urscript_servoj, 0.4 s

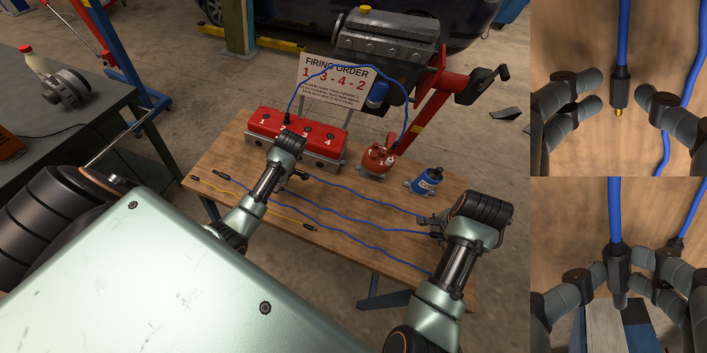R joints 19 -3 94 -15 -96 -26, 575 -270 77, 28 -21 -94, 90 40 17, 14, tips 0 -16 145, 12 15 146, -12 14 146. L joints 14 -6 95 -12 -107 4, 492 224 27, 2 9 -100, -99 -11 -3, 23, tips 0 21 145, 12 -20 147, -12 -20 146. Torso joints 745. Base. Camera 115 39 695, 47 31 -83, 55 -83 0
servoj([0.3393, -0.0545, 1.6331, -0.2700, -1.6800, -0.4529]) # right
rq_move(227) # right
set_thumb([0.000, -0.016, 0.145]) # right
set_index([0.012, 0.015, 0.146]) # right
set_middle([-0.012, 0.014, 0.146]) # right
servoj([0.2371, -0.1058, 1.6530, -0.2020, -1.8615, 0.0698]) # left
rq_move(208) # left
set_thumb([0.000, 0.021, 0.145]) # left
set_index([0.012, -0.020, 0.147]) # left
set_middle([-0.012, -0.020, 0.146]) # left
set_torso([0.745])
set_base([0.000, 0.000, 0.0000])

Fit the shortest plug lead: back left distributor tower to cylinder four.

servoj([0.3396, -0.0542, 1.6333, -0.2693, -1.6808, -0.4530]) # right
rq_move(255) # right
set_thumb([0.000, 0.009, 0.132]) # right
set_index([0.012, -0.006, 0.137]) # right
set_middle([-0.012, -0.005, 0.138]) # right
servoj([0.2338, -0.1048, 1.6273, -0.2024, -1.8363, 0.0746]) # left
set_middle([-0.012, -0.020, 0.147]) # left
set_base([0.000, 0.000, 0.0001])
